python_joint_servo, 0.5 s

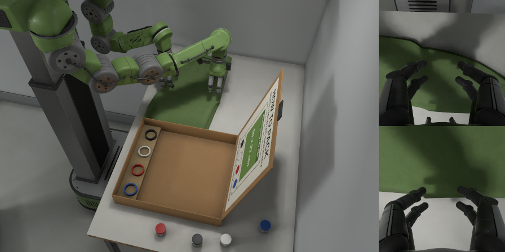R joints -40 31 31 37 137 124 87, 508 164 69, 0 0 -100, 1 100 0, 60, tips 18 -38 147, 18 38 147, -18 38 146, -18 -38 146. L joints -10 -31 17 134 118 150 37, 300 166 53, 12 0 -99, 1 100 0, 60, tips 18 38 147, 18 -38 147, -18 -38 147, -18 38 147. Torso joints 691. Base. Camera 640 -914 1220, -14 58 -80, 97 23 0
right.servo_j([-0.701, 0.539, 0.549, 0.650, 2.390, 2.161, 1.525])
right.gripper.move(0.060)
right.move_thumb(0.018, -0.038, 0.147)
right.move_index(0.018, 0.038, 0.147)
right.move_middle(-0.018, 0.038, 0.146)
right.move_ring(-0.018, -0.038, 0.146)
left.servo_j([-0.169, -0.539, 0.300, 2.339, 2.051, 2.609, 0.653])
left.gripper.move(0.060)
left.move_thumb(0.018, 0.038, 0.147)
left.move_index(0.018, -0.038, 0.147)
left.move_middle(-0.018, -0.038, 0.147)
left.move_ring(-0.018, 0.038, 0.147)
torso.move(0.691)
base.move(0.000, 0.000, 0.000)

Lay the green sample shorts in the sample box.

right.servo_j([-0.706, 0.540, 0.514, 0.657, 2.414, 2.119, 1.555])
right.move_middle(-0.018, 0.039, 0.146)
left.servo_j([-0.151, -0.533, 0.347, 2.270, 2.001, 2.680, 0.580])
left.move_middle(-0.018, -0.039, 0.147)
